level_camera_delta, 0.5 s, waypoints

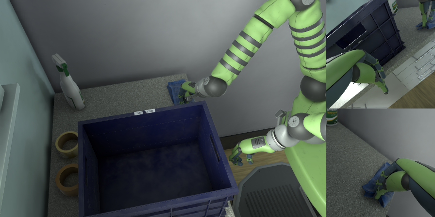R 71 943 753, -12 99 0, -46 -5 89, 3, tips 14 27 147, 23 44 144, 6 47 143. L 262 891 464, 0 100 0, 100 0 1, 21, tips 15 -23 147, 23 -59 144, 6 -59 143. Camera 1885, -2 79 62, 100 3 0

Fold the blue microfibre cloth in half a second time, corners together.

R495443520479522490497t501513500i497492496m500497499 L500500500500500500499t500500500i500500500m500500500
